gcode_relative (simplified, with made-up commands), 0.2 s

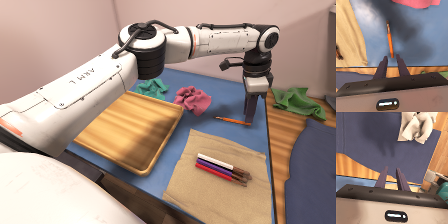R 476 -229 111, 0 0 -100, -99 -12 0, 30. L 608 -9 47, 6 -23 -97, 96 27 0, 32. Base. Head 32 42. Camera 141 44 397, 63 39 -67, 53 -85 0

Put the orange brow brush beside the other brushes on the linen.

G4 P0
